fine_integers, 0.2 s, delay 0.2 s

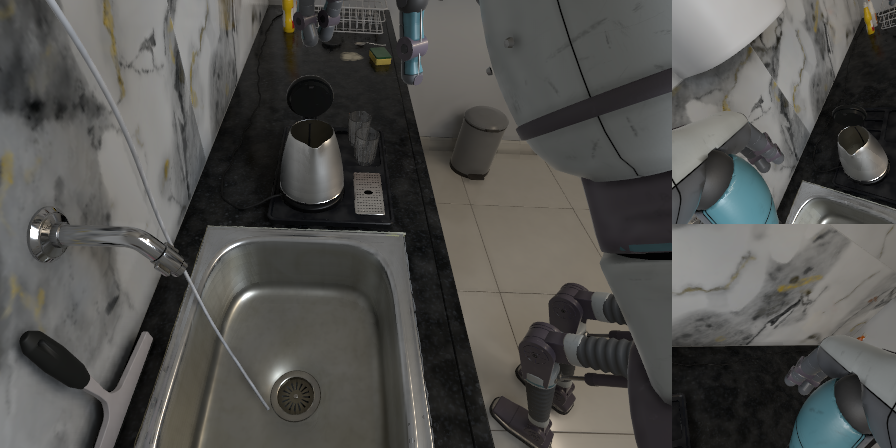R 858 118 1278, 0 0 -100, 100 0 0, 119, tips 21 -14 152, 30 130 154, 6 130 155. L 492 605 1338, 1 -1 -100, -100 -4 -1, 117, tips 21 11 153, 30 -126 155, 6 -127 154. Camera 200 942 1513, 47 -50 -72, -70 -72 4
85803,11840,127838,22202,22213,3,11900,2125,-1353,15192,2996,12954,15362,572,13023,15453,49216,60502,133799,-22592,21787,-210,11651,2149,1059,15281,2983,-12609,15467,582,-12656,15444

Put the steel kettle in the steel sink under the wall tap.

85833,11833,127809,22208,22216,3,11900,2124,-1353,15192,2996,12954,15362,572,13023,15453,52827,54551,130972,-25016,18989,-1332,8457,2159,-680,15326,2979,-10879,15489,584,-10884,15442
